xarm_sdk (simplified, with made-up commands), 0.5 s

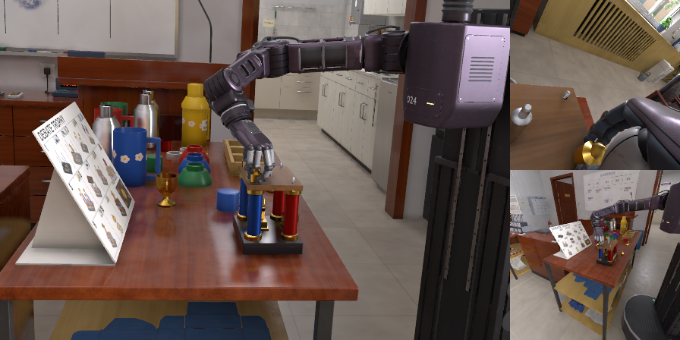R 490 -63 929, 0 0 -100, -37 93 0, 19, tips 13 23 104, 20 55 105, 5 55 105, -8 34 54, -18 33 49. Base. Camera 1051 1065 1245, -43 -87 -23, -90 43 5
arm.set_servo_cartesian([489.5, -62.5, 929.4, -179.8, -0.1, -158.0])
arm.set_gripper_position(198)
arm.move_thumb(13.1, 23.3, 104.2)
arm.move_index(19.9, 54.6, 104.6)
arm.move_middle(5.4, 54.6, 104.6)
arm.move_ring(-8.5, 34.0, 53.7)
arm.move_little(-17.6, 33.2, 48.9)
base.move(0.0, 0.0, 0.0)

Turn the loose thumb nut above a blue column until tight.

arm.set_servo_cartesian([489.7, -62.8, 930.1, -179.8, 0.2, -209.2])
arm.set_gripper_position(33)
arm.move_thumb(15.1, 41.1, 98.0)
arm.move_index(19.0, 47.7, 102.3)
arm.move_middle(4.6, 46.5, 101.2)
arm.move_ring(-8.4, 33.9, 50.0)
arm.move_little(-16.9, 33.2, 45.4)
